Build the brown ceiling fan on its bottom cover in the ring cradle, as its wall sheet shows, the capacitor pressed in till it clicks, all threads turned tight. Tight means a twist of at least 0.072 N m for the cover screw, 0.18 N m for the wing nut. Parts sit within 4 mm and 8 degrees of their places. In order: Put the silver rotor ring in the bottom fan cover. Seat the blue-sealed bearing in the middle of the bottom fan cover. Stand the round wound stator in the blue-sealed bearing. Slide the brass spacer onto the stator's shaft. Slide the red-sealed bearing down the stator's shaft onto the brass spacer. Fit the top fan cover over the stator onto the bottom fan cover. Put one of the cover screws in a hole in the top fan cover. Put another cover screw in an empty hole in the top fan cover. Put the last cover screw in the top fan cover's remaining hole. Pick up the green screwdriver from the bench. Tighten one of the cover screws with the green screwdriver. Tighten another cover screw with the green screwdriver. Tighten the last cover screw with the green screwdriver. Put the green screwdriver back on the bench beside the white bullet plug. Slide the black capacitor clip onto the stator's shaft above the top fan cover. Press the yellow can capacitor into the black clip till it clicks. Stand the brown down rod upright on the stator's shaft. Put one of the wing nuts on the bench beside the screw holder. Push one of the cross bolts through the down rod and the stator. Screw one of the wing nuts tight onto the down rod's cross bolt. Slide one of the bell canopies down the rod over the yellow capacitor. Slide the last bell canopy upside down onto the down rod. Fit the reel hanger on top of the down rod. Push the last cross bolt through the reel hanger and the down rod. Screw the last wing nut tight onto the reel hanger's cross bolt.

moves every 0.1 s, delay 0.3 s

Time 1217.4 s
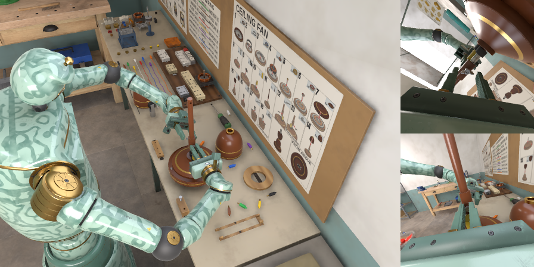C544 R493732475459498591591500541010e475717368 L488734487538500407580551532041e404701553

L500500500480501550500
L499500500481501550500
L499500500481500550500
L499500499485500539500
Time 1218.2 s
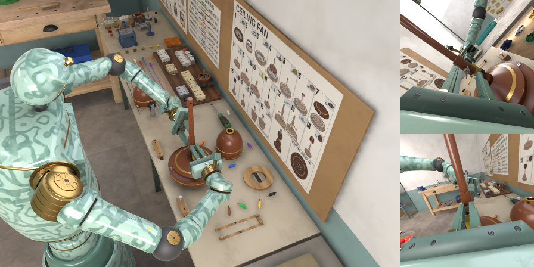C544 R493732475459498591591500541010e475717368 L488734487537500407457589483041e411691551

L499499500500500500460
hold
hold
hold
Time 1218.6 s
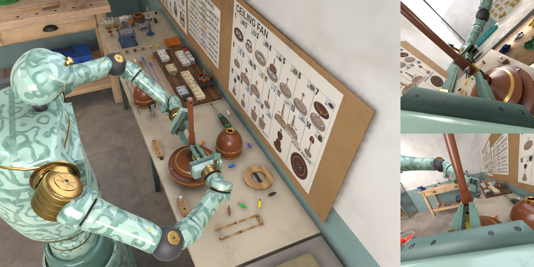C544 R493732475459498591591500541010e475717368 L488734487537500407453586481041e411691551

hold
hold
L500500500504500489500
L500500500512500469500
L500499500518500455500
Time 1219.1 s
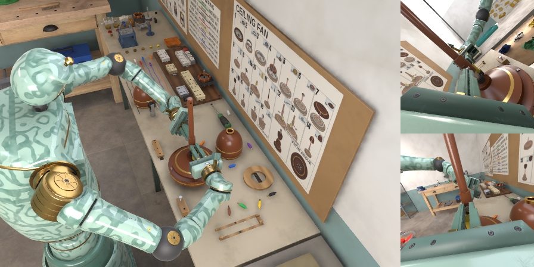C544 R493732475459498591591500541010e475717368 L488734487537500407452586481002e411691551

L499499500520500450500
L499499499520500449500e493511502
L499499499519500449500
L499499499519500449500
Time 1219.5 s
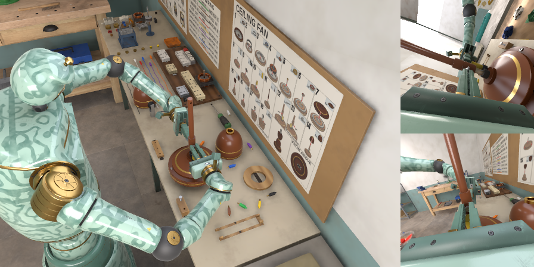C544 R493732475459498591591500541010e475717368 L488734487537501407496600499002e409694552

L499499500520500449500
L499499500520499449500
L499499500519499450500
L499499499519500450500
